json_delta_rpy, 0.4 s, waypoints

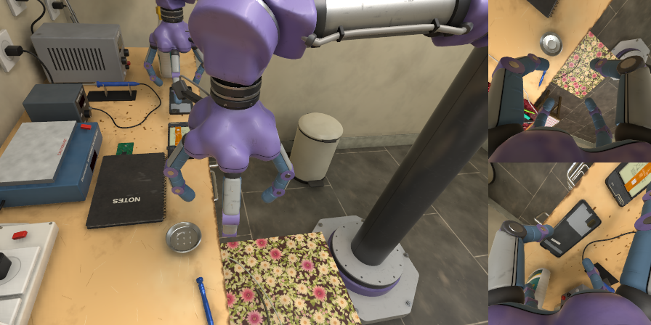R 604 -585 822, 0 0 -100, 93 -38 0, 90, tips 0 -55 178, 146 0 157, 0 55 179, -146 0 157. L 735 -48 904, 0 0 -100, -50 -86 0, 109, tips 0 65 179, 64 0 179, 0 -64 179, -64 0 179. Camera 903 209 1264, -44 -58 -68, -84 54 8

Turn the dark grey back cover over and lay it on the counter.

{"right": {"position": {"x": -4.8, "y": 1.2, "z": -55.8}, "thumb": {"thumb_x": 0.0, "thumb_y": -0.2, "thumb_z": 0.1}, "index": {"index_x": -0.8, "index_y": 0.0, "index_z": 0.9}, "middle": {"middle_x": 0.0, "middle_y": 0.2, "middle_z": -0.3}, "ring": {"ring_x": 0.8, "ring_y": 0.0, "ring_z": 0.9}}, "left": {"position": {"x": 0.0, "y": -0.1, "z": -0.2}, "thumb": {"thumb_x": 0.0, "thumb_y": -0.2, "thumb_z": 0.0}, "index": {"index_x": 0.4, "index_y": 0.0, "index_z": 0.0}, "middle": {"middle_x": 0.0, "middle_y": -0.4, "middle_z": 0.0}, "ring": {"ring_x": -0.4, "ring_y": 0.0, "ring_z": 0.0}}}
